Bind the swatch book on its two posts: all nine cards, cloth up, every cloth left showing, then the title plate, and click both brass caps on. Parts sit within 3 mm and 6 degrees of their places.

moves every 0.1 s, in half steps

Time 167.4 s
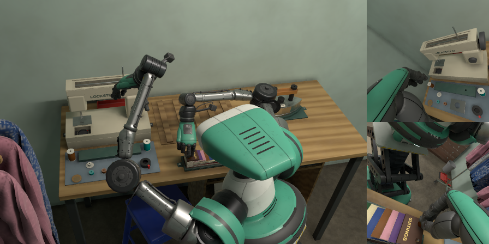C542 R518781512500600500504500400000t515542624i523550625m506551624r491540563l479539557e593743557 L467708502500600500579500439096t515512623i521394624m504394625r487393622l472396602e467715425

R500514500
R502518501t502511496i499496498m500497499r499501499l500501499
R502522501t502519493i498493497m499494498r499501498l500501499
R502524501t503521492i498493497m499494498r500501498l500501498
R501526503t503520492r500501497
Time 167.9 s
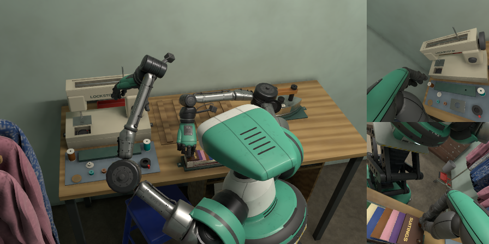C542 R518782511499600501503501400000t514543624i523547624m505549623r490541560l478541554e593743557 L467708502500600500579500439096t515512623i521394624m504394625r487393622l472396602e467715425

R501526503t503521491i497492497l500501498
Rt502514495i498497499m500497500r500501498
Rt503516494i498495498m500496499
R501512498t503519492i497490496m500495498
R501500498r500501499l500500499
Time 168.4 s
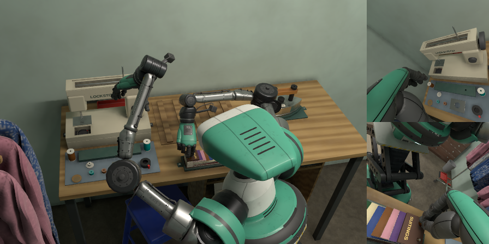C542 R518782512500600501504501400000t514544624i523549625m505549623r490542557l478541552e593743557 L467709502500600500580500439096t515512623i521394624m504394625r487393622l472396602e467715425

R501492498t502512495i499495498m501499499r500500501l501499501
R501486498t501498499i501505500m501507501r500499504l501499504
R501486498t501488500i502512500m501512501r500497506l501498506
R500490500t501488501i501512501m500511502r500498507l500499505
Ri500507499l500499504
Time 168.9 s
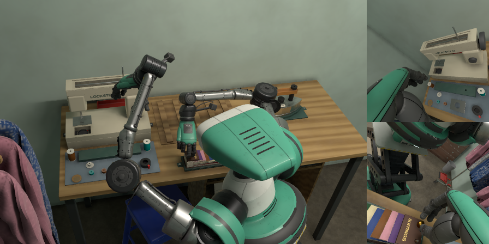C542 R519780512500600500504500400009t515535624i524557626m506560625r490540563l479539558e593742557 L467708502500600500579500439096t515512623i521394624m504394625r487393622l472396602e467714425

R500502500i500505500l500500502
R502508497
R501514494
R500516496
R500516500
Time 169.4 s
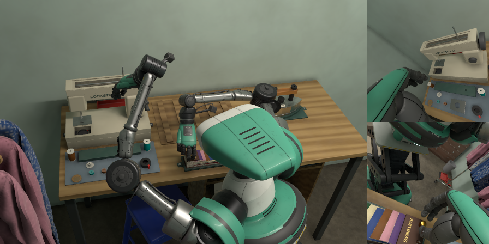C542 R519783511500600500504500400016t515531625i524562626m506563626r490540566l479539559e593743557 L467708502500600500579500439096t515512623i521394624m504394625r487393622l472396602e467715425

R500512500
R500506500
hold
hold
Rt500507500i500493500m500495500
hold
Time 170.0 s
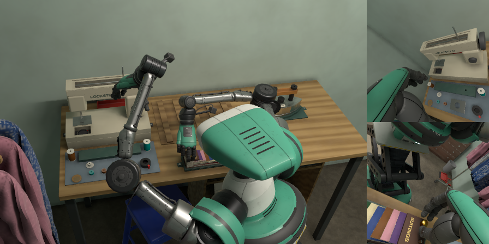C542 R518784511500600500504500400014t515532625i524561626m506562626r490540566l479539559e593744557 L467708502500600500579500439096t515512623i521394624m504394625r487393622l472396602e467715425

Rt500502499i500493499m500494499
Rt500500499i499493499m500494499
Ri499498500m500495500
Rt500507498i499499499m500500499
Rr500501498l500500498
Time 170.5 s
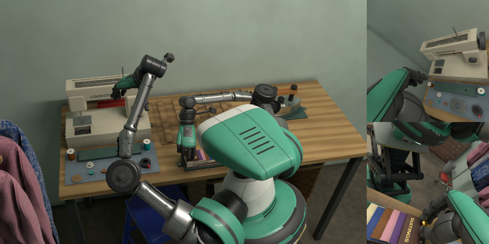C542 R519784511500600500504500400007t515532625i524554626m506556626r490540566l479539559e593744557 L467708502500600500579500439096t515512623i521394624m504394625r487393622l472396602e467715425

Ri500499499
R500500500t501506499m500499500r500500497l500500497
Rr500500498
hold
R501498498
R501496498
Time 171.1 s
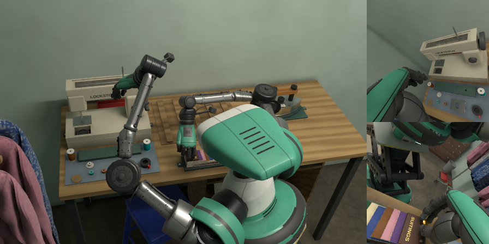C542 R519784511500600500504500400007t515534625i524555625m506557625r490540562l478539556e593744557 L467708503500600500579500439096t515512623i521394624m504394625r487393622l472396602e467715425

R501494498
R501494498
R500494500
hold
hold
